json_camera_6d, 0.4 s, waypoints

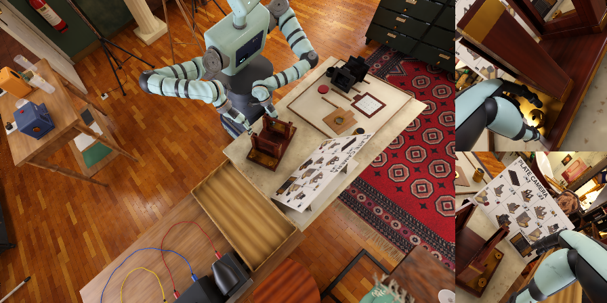R 58 -109 870, 20 40 89, 75 52 -40, 81, tips 13 -10 103, 18 89 104, 3 90 105. L 248 -172 1137, 20 39 90, -62 -66 43, 8, tips 0 -26 105, 26 -57 106, 6 -37 59. Base. Camera 1037, -20 -40 -89
{"right": {"position": [0.058, -0.109, 0.870], "rotation": [0.629, -0.752, 0.198, 0.751, 0.523, -0.402], "gripper": 0.081, "thumb": [0.013, -0.010, 0.103], "index": [0.018, 0.089, 0.104], "middle": [0.003, 0.090, 0.105]}, "left": {"position": [0.248, -0.172, 1.137], "rotation": [-0.759, 0.642, -0.112, -0.620, -0.657, 0.429], "gripper": 0.008, "thumb": [0.000, -0.026, 0.105], "index": [0.026, -0.057, 0.106], "middle": [0.006, -0.037, 0.059]}, "base": [0.000, 0.000, 0.000]}

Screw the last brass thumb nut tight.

{"right": {"position": [0.058, -0.109, 0.870], "rotation": [0.632, -0.749, 0.197, 0.749, 0.526, -0.402], "gripper": 0.081, "thumb": [0.013, -0.010, 0.103], "index": [0.018, 0.089, 0.104], "middle": [0.003, 0.090, 0.105]}, "left": {"position": [0.248, -0.173, 1.137], "rotation": [-0.761, 0.637, -0.119, -0.619, -0.660, 0.426], "gripper": 0.008, "thumb": [0.014, -0.027, 0.103], "index": [0.013, -0.055, 0.105], "middle": [0.006, -0.037, 0.059]}, "base": [0.000, 0.000, 0.000]}
